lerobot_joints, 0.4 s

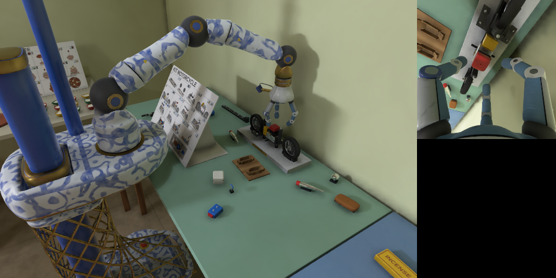R joints -7 60 -38 63 35 67 -28, 649 -120 133, 1 -1 -100, 100 -2 1, 68, tips 0 -48 147, 34 20 147, -34 20 147. Torso joints 573. Base. Camera -48 -833 674, 40 74 -54, 87 -49 -3
{"j1.pos": -6.9, "j2.pos": 59.6, "j3.pos": -37.7, "j4.pos": 62.9, "j5.pos": 34.6, "j6.pos": 67.3, "j7.pos": -27.7, "grip.pos": 48, "thumb_x.pos": 0.0, "thumb_y.pos": -47.5, "thumb_z.pos": 146.5, "index_x.pos": 33.9, "index_y.pos": 19.8, "index_z.pos": 146.8, "middle_x.pos": -34.3, "middle_y.pos": 19.7, "middle_z.pos": 146.7, "t1.pos": 573.1, "forward.pos": 0.0, "left.pos": 0.0, "turn_left.pos": 0.0}

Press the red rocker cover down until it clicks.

{"j1.pos": -7.3, "j2.pos": 59.0, "j3.pos": -37.7, "j4.pos": 64.4, "j5.pos": 34.6, "j6.pos": 66.5, "j7.pos": -28.1, "grip.pos": 37, "thumb_x.pos": 0.0, "thumb_y.pos": -39.7, "thumb_z.pos": 146.6, "index_x.pos": 26.3, "index_y.pos": 15.4, "index_z.pos": 146.8, "middle_x.pos": -27.4, "middle_y.pos": 15.4, "middle_z.pos": 146.7, "t1.pos": 573.2, "forward.pos": 0.1, "left.pos": 0.0, "turn_left.pos": 0.0}
